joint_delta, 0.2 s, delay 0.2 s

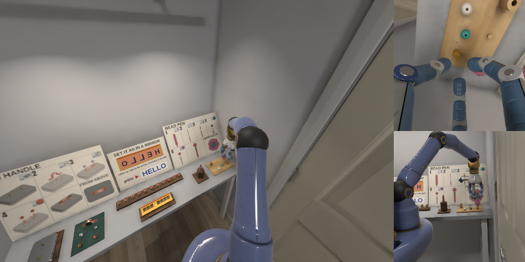R joints 19 44 2 75 -1 61 -25, 594 -177 94, 1 1 -100, 99 11 1, 25, tips 0 -21 146, 18 10 147, -18 11 147. Torso joints 538. Base. Camera 27 135 729, 80 -14 -58, -18 -98 0

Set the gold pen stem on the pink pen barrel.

R513529505486495485468499i500500500m500500500
